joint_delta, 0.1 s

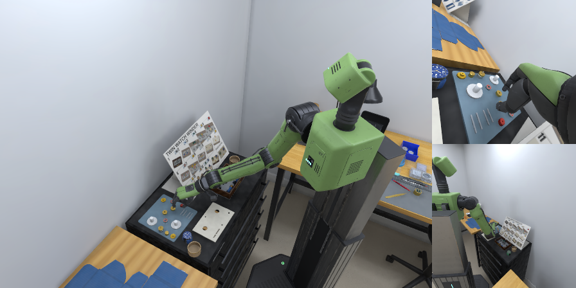R joints -3 23 87 -31 22, 528 -347 955, 32 -14 -94, 93 -16 34, 18, tips 14 24 125, 15 70 126, 6 44 74, -10 40 66. Torso joints 926. Base. Camera 752 560 2147, -31 -69 -66, -92 40 2

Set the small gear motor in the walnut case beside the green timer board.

R610447426397476501t500500500i500500500m500500499r500499500 B500500500
